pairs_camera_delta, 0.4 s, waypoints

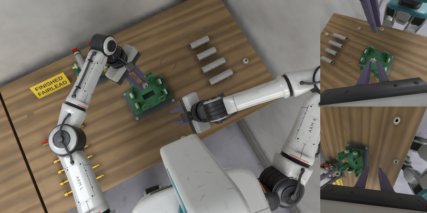R 60 36 1025, -39 11 91, 40 92 6, 35. L -69 -87 1030, 39 39 84, -53 84 -14, 22. Base. Camera 1128, -1 -24 -97

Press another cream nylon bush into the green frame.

R: position x=+27 y=+60 z=+31 rotation rx=-4.5 ry=+16.0 rz=-3.9 | L: position x=-24 y=-20 z=+9 rotation rx=+7.5 ry=-5.7 rz=+15.1 grip=-22 | base forward=+0 left=+0 turn_left=+0.0
